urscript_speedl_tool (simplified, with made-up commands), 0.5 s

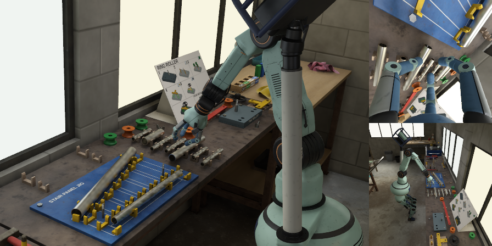R 46 766 1711, -41 88 24, -76 -47 45, 37, tips 0 -27 147, 23 13 146, -23 13 146. Base. Camera 1707, 3 38 92, 100 -7 0

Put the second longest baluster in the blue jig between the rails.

speedl(in_tool([-0.157, -0.158, -0.070, 0.01, 0.02, 0.01]), a=5)
rq_move(188)
set_thumb([0.000, 0.000, 0.000])
set_index([0.000, 0.000, 0.000])
set_middle([0.000, 0.000, 0.000])
set_base([0.000, 0.000, 0.000])
